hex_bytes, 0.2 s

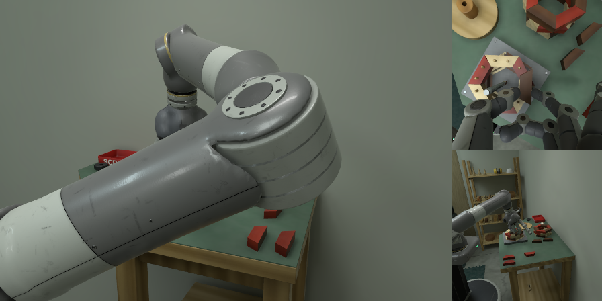R -94 255 747, -4 97 26, 99 0 16, 20, tips 0 -25 175, 30 126 155, 0 19 178, -30 -25 119. Camera 336, 0 25 97, 100 -1 0

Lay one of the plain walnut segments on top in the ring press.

800800800800800800BF280080D7F38008008008008037F1800800800
